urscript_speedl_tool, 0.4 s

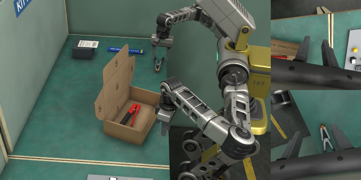R 161 902 1484, -1 100 -4, -98 0 20, 62. L 143 876 901, 0 100 0, -39 0 -92, 26. Base. Camera 1028, 2 60 80, 100 -3 0

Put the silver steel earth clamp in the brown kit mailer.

speedl(in_tool([-0.235, 0.056, 0.007, -0.01, -0.09, -0.13]), a=5) # right
rq_move(111) # right
speedl(in_tool([0.000, 0.000, 0.000, 0.00, 0.00, 0.00]), a=5) # left
rq_move(194) # left
set_base([0.000, 0.000, 0.000])
